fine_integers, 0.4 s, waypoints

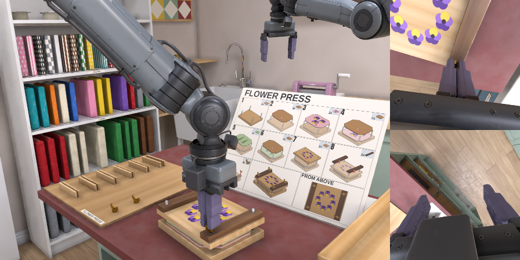R 662 -126 1200, 16 -3 -99, -2 -100 3, 94. L 76 317 945, 1 0 -100, -86 -51 0, 6. Base. Camera -509 491 1286, 94 -24 -26, -26 -96 -4
66223,-12588,119953,31005,-280,2513,9400,7617,31741,94521,-27287,15547,-106,610,0,0,0

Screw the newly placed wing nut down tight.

66229,-12588,119961,31008,-281,2513,9400,7615,31743,94531,-27222,15674,-105,4212,-9,-9,1
